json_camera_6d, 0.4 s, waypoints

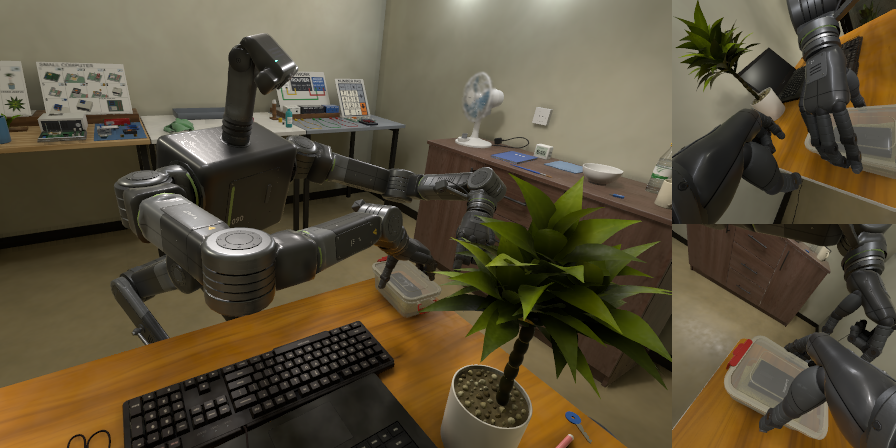R 161 124 862, -4 82 57, 88 -24 40, 96, tips 15 -14 122, 21 105 124, 4 100 126, -12 101 122, -28 93 108. L 271 100 817, -24 96 17, 31 -9 95, 38, tips 15 -10 124, 15 -83 126, 6 -44 75, -10 -40 66, -22 -39 60. Base. Camera 535, 6 -90 -43
{"right": {"position": [0.161, 0.124, 0.862], "rotation": [-0.466, -0.517, 0.718, 0.884, -0.239, 0.402], "gripper": 0.096, "thumb": [0.015, -0.014, 0.122], "index": [0.021, 0.105, 0.124], "middle": [0.004, 0.100, 0.126], "ring": [-0.012, 0.101, 0.122], "little": [-0.028, 0.093, 0.108]}, "left": {"position": [0.271, 0.100, 0.817], "rotation": [-0.920, -0.281, 0.272, 0.307, -0.088, 0.948], "gripper": 0.038, "thumb": [0.015, -0.010, 0.124], "index": [0.015, -0.083, 0.126], "middle": [0.006, -0.044, 0.075], "ring": [-0.010, -0.040, 0.066], "little": [-0.022, -0.039, 0.060]}, "base": [0.000, 0.000, 0.000]}

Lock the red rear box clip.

{"right": {"position": [0.161, 0.125, 0.862], "rotation": [-0.467, -0.518, 0.716, 0.884, -0.238, 0.403], "gripper": 0.087, "thumb": [0.013, 0.017, 0.127], "index": [0.021, 0.095, 0.127], "middle": [0.004, 0.084, 0.126], "ring": [-0.011, 0.096, 0.123], "little": [-0.028, 0.092, 0.109]}, "left": {"position": [0.259, 0.126, 0.785], "rotation": [-0.970, -0.242, 0.004, 0.126, -0.493, 0.861], "gripper": 0.038, "thumb": [0.015, -0.011, 0.124], "index": [0.015, -0.083, 0.126], "middle": [0.006, -0.044, 0.075], "ring": [-0.010, -0.040, 0.066], "little": [-0.021, -0.039, 0.060]}, "base": [0.000, 0.000, 0.000]}
